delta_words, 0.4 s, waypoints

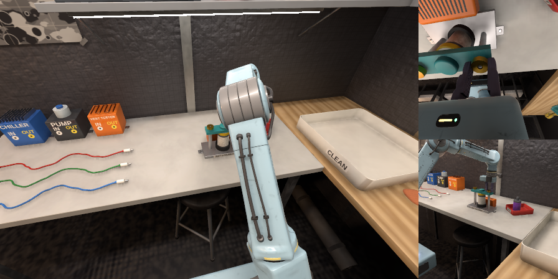R 135 441 651, -1 100 1, 96 0 28, 27. Base. Head -12 40. Camera 1425, 0 64 77, 100 0 0

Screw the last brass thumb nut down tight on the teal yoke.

R right 4 away 1 tipaway 0 open 13 E500500
